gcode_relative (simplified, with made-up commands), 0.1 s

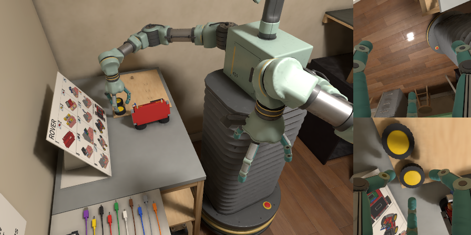R 562 -333 56, 0 0 -100, -59 81 0, 68, tips 0 -42 146, 37 21 147, -36 21 147. L 333 369 313, 0 0 -100, 0 -100 0, 142, tips 0 82 147, 71 -41 147, -71 -41 147. Base. Camera 681 668 825, -29 -68 -67, -91 41 -2

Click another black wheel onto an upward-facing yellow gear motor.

T1 G91 G1 X-0.7 Y-0.8 Z-10.4
